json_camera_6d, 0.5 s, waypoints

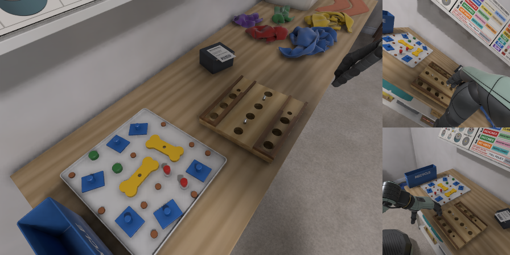R 405 -80 454, 3 63 78, -74 -51 44, 115, tips 19 -13 148, 27 125 149, 5 126 150, -16 126 145. Base. Camera 573, -3 -63 -78
{"arm": {"position": [0.405, -0.080, 0.454], "rotation": [-0.668, 0.591, -0.451, -0.743, -0.506, 0.437], "gripper": 0.115, "thumb": [0.019, -0.013, 0.148], "index": [0.027, 0.125, 0.149], "middle": [0.005, 0.126, 0.150], "ring": [-0.016, 0.126, 0.145]}, "base": [0.000, 0.000, 0.000]}

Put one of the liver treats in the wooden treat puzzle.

{"arm": {"position": [0.405, -0.080, 0.453], "rotation": [-0.668, 0.591, -0.452, -0.743, -0.506, 0.437], "gripper": 0.115, "thumb": [0.019, -0.013, 0.148], "index": [0.027, 0.125, 0.149], "middle": [0.005, 0.126, 0.150], "ring": [-0.016, 0.126, 0.145]}, "base": [0.083, -0.003, -0.074]}
